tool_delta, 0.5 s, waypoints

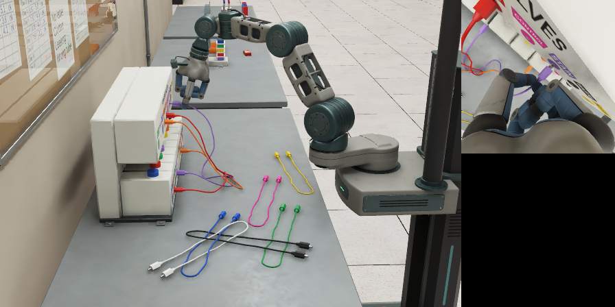R -154 575 1903, -30 96 -1, -1 0 100, 0, tips 0 -17 155, -23 0 94, 0 -3 147, 15 0 122. Base. Camera 789, 0 37 93, 100 1 0

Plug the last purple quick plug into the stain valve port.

R515499500500501500500t500510495i499500504m500498499r506500489 B500500500
